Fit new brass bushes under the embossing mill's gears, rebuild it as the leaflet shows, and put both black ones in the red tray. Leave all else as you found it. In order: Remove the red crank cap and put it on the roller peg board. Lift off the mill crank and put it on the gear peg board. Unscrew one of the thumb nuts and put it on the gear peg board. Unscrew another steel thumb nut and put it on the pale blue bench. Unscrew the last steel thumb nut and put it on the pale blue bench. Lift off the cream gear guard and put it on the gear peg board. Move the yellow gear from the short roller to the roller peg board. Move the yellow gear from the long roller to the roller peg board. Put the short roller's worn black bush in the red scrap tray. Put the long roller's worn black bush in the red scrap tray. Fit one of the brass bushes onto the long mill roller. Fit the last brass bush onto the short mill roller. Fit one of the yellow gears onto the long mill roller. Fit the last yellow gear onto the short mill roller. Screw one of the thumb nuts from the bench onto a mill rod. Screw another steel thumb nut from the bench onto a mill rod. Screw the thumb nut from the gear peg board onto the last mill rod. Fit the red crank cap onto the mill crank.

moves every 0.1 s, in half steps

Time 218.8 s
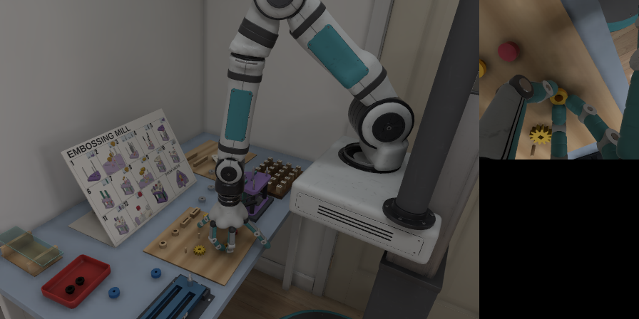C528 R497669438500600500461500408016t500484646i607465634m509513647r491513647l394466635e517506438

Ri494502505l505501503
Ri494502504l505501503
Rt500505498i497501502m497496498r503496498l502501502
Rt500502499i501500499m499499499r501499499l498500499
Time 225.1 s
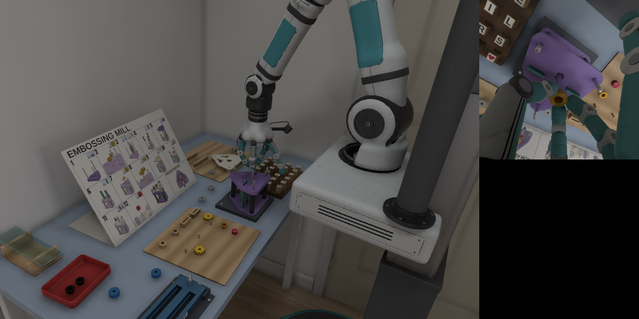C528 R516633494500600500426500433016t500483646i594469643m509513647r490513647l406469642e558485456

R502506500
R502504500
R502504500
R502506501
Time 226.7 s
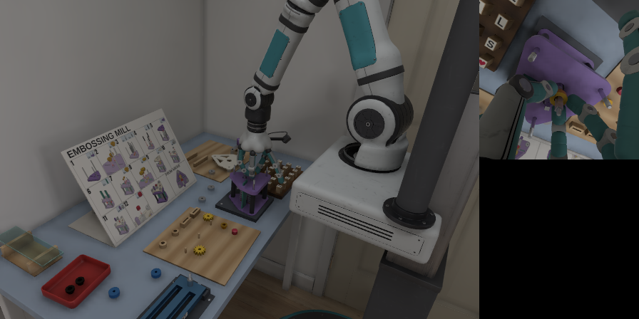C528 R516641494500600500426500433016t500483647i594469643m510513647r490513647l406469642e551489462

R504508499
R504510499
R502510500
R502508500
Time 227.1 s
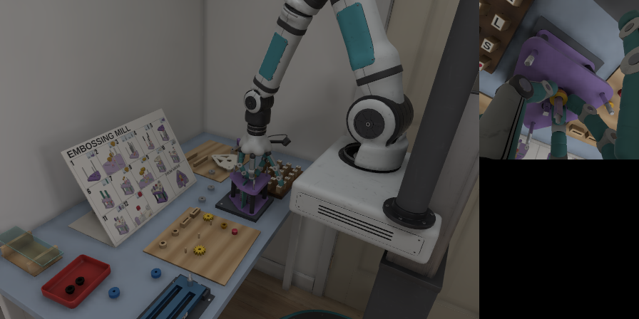C528 R516643494501600500426500433016t500483646i594469643m510513647r490513647l406469642e550490463

R502506500
R502506500m497497498
R502504501
R502502501
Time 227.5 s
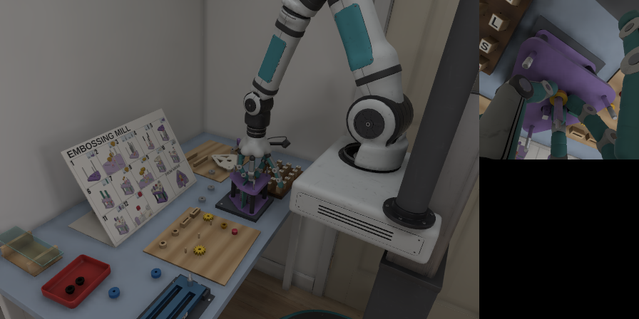C528 R516645494501600500426500433016t500483646i594469643m509513647r490513647l406469642e549491464

hold
hold
Rt500503499m499498499r501497499
Rt500501500m500500501r501500500
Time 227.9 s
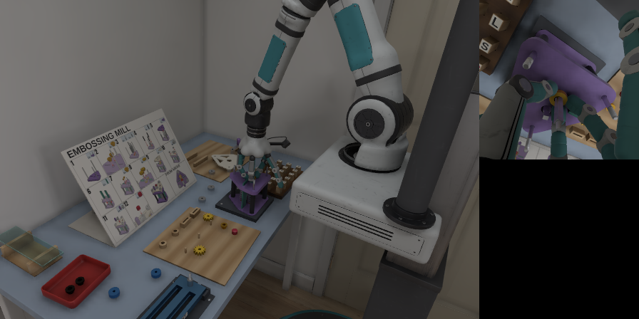C528 R516645494500600500426500433017t500483647i594469643m509513647r490513647l406469642e549491464

Rt500499500m500501500r500501500
Rm501501500r499501500
Rt500499499
Rm501502500r499501500
Rt500496500m503504500r497504500
Rm503504500
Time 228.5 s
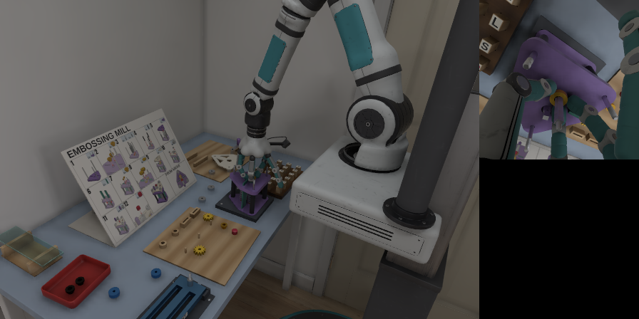C528 R516645494500600500426500433021t500480646i594469643m510515647r489515647l406469642e549491464

Rt500498500m503504500r496504500
hold
R502490500t500501500m501501500
R502476500m500499500r501500500
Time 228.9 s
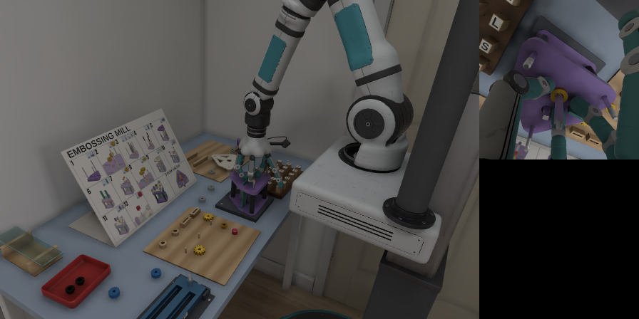C528 R516644494500600500426500433029t500479647i594469643m513519647r485518647l406469642e549490464

R501454498i508498495m500499500l492498495
R501430496i513496492l487496492
R491426482t500498500i513496491m501501500r500501500l486495490
R476444463i511496491r500501500l489496492
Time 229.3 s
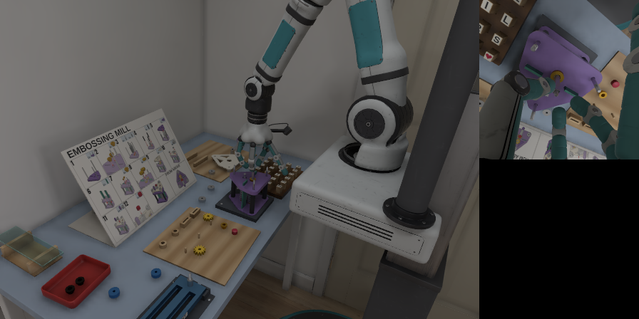C528 R515632492500600500426500433028t500479647i606466635m513518647r487518647l395466636e558485455

R458470440500498500500i504499496l493498494
R445494421i503499497
R441514414498498500500l499500499
R447534418498498500500l496499496
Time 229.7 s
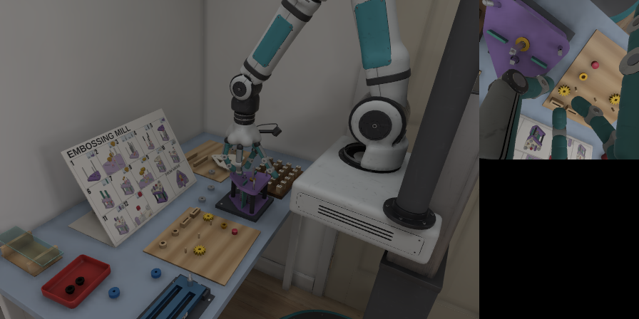C528 R505629479501600501426501433030t500477647i606466635m514519647r487519647l390465632e556484448

R454554431498498500500l496499496
R464574445
R473588459499498502500l496499496
R485594475
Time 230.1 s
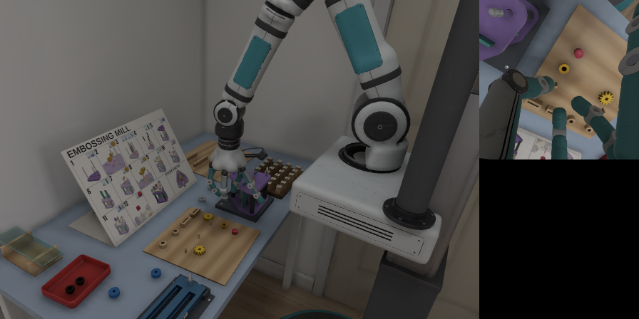C528 R495644464501600500427501431030t500477647i605466636m514519647r487519647l390465632e539491449

R495582487499498502500
R499558496
R502532500
hold
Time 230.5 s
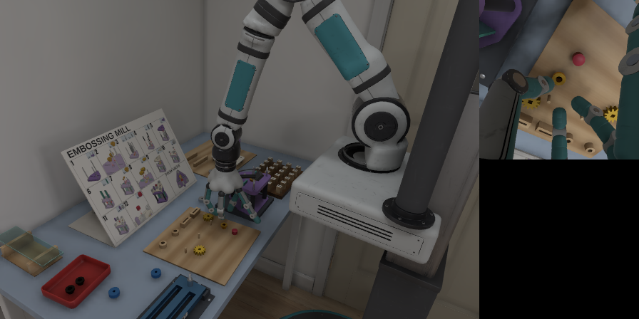C528 R494658462500600500428500431030t500477647i605466636m514519647r487519647l389464631e527499452

hold
R502498501500500500500
hold
hold
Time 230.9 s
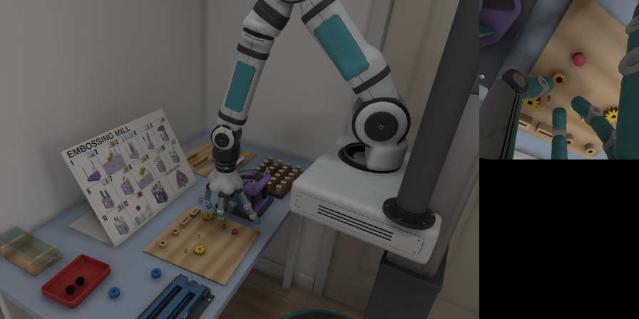C528 R494658462500600500428500431030t500477647i605466636m514519647r487519647l389464631e527500452

R504512499
R504524499
R504538501
R502546501
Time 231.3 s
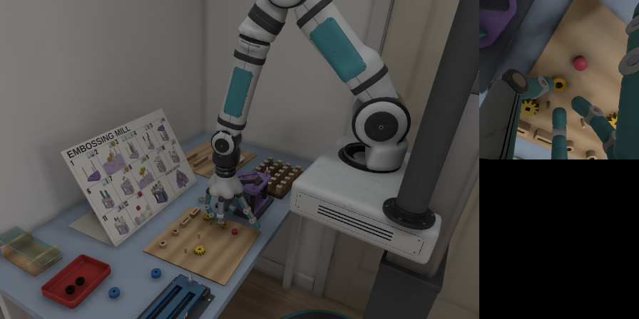C528 R494662462500600500428500431030t500477647i605466636m514519647r487519647l389464631e523503453

R504538501
R502522501
R502510501
hold
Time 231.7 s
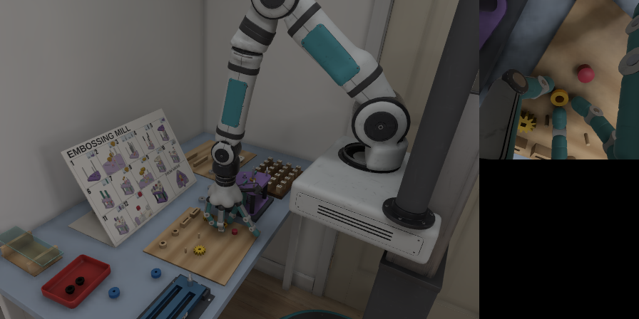C528 R494669462500600500428500431030t500477647i605466636m514519647r487519647l389464631e518508455

R502498500
Rt500502500i508497493m498498500r501498500l498499498
Rt500505500m497496500r503496500
Rt500505500m497496500r503496500
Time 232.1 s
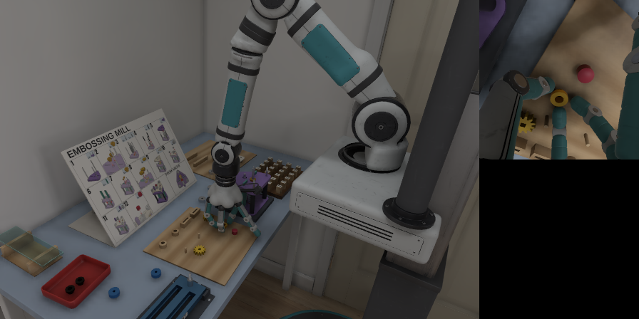C528 R494669462500600500428500431026t500479647i610464632m513517647r488518647l388464631e518508455

Rt500505500i503499497m496495500r503495500
Rt500505500m496495500r503495500
Rt500505500m496495500r503495500
Rt500503498m498498498r502498498l499500499
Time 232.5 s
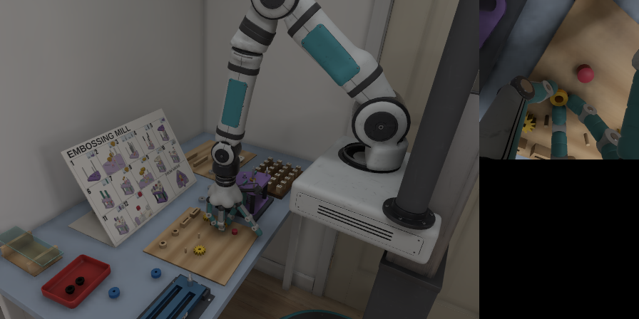C528 R494669462500600500428500431018t500483647i612463629m510514648r490514648l388464630e518508455

Rt500506496i496502504m497495496r503496496l502500502
Ri494502505l505501504
Ri494502505m497496497l506502505
Rt500505497i494502505l506502505
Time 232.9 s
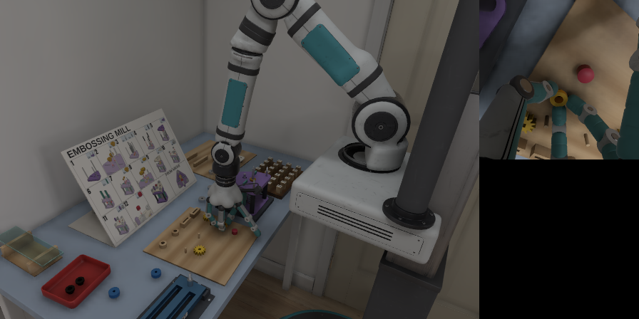C528 R494669462500600500428500431017t500484647i607465634m510513647r490514646l393465634e518508455

Ri494502505l506502505
Ri494502505l506502504
R502496501i495502504l503501502
R502484501i498501502
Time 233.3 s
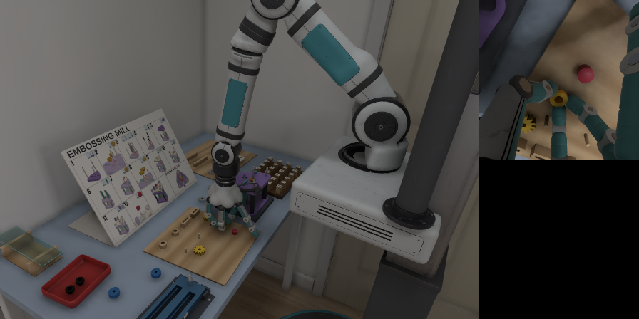C528 R494669462500600500428500431017t500484646i601467639m510513647r490514646l400467639e519508455

R502466501i500500499l503501502
R503438503
R506414509
R512400522
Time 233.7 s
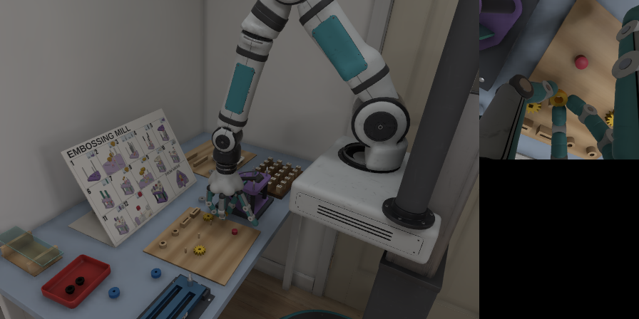C528 R494660463500600500428500431017t500484646i598468641m510513647r490514646l402468641e528499452

R517398537
R523410552
R529428565
R533444576
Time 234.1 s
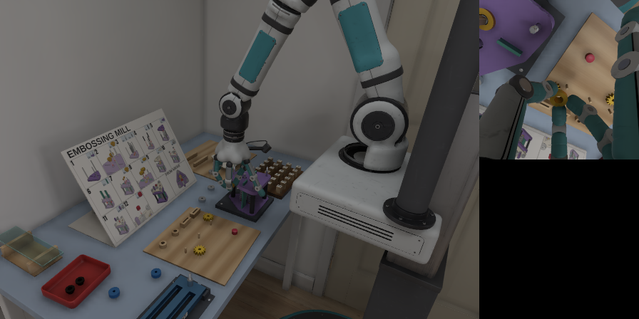C528 R498639471500600500428500431017t500484646i597469642m510513647r490514646l402468641e547488451

R537458583
R539472589
R538484587
R529492567
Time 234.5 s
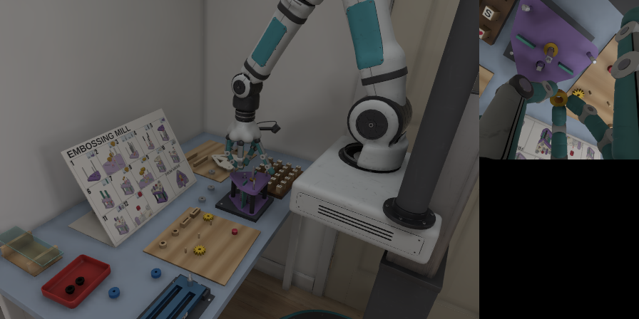C528 R507631492500600499428499431017t500484646i597469642m510513647r490514646l402468641e555486456

R518498541
R509500518
hold
hold
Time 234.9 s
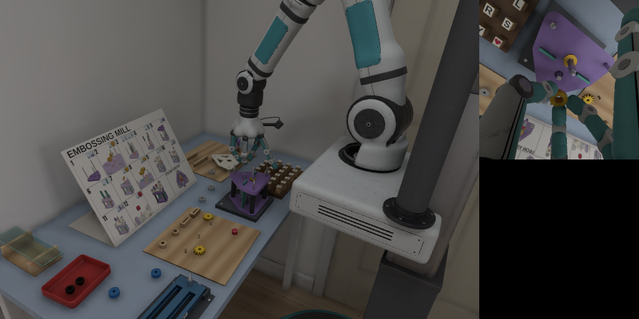C528 R509631497500600500428500431017t500484646i597469642m510513647r490514646l402468641e555486458

R502498500
hold
R502502501
R502508501
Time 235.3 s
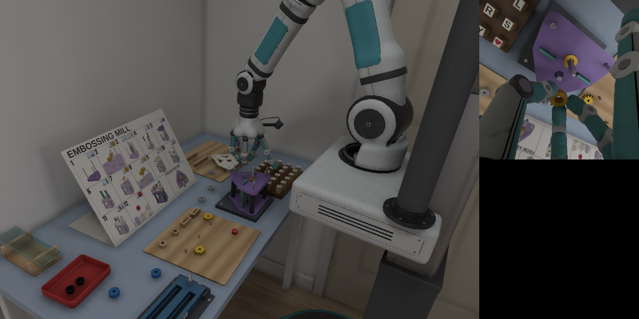C528 R509631498500600500428500431017t500484646i597469642m510513647r490514646l402468641e555486458

R502510500
R502510500
R502510500
R502510500
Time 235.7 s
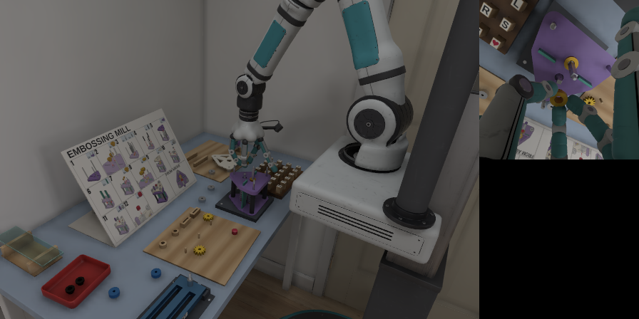C528 R509634498500600500428500431017t500484646i597469642m510513647r490514646l402468641e553487459

R502508500
R502508500
R504510499
R504510499
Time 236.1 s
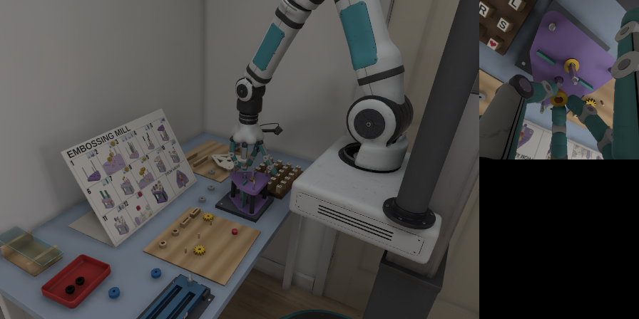C528 R509636497500600500428500431017t500484646i597469642m510513647r490514646l402468641e552488461

R502510500
R502508501
R502508501
R502510500
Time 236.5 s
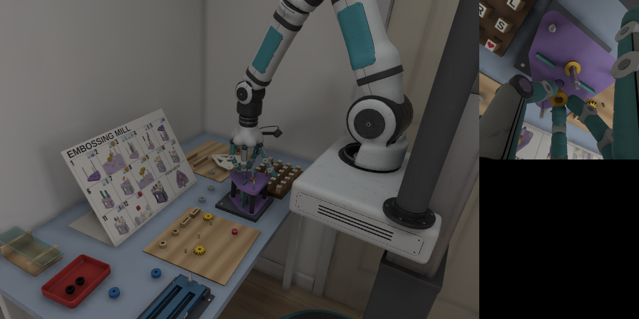C528 R509638498500600500428500431017t500484646i597469642m510513647r490514646l402468641e550489462

R502510500
R502508500
R504508499
R504506499
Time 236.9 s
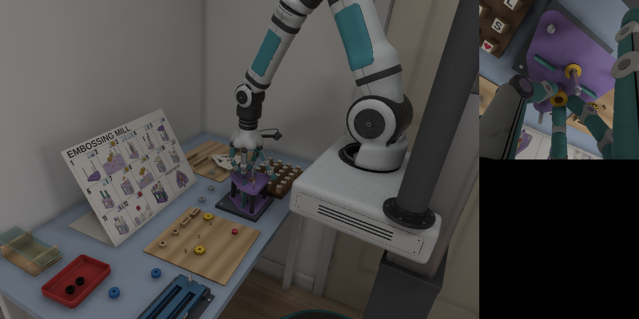C528 R509641497500600500428500431017t500484646i597469642m510513647r490514646l402468641e549490463

R502504500
R502504500
R502506500
R502506501
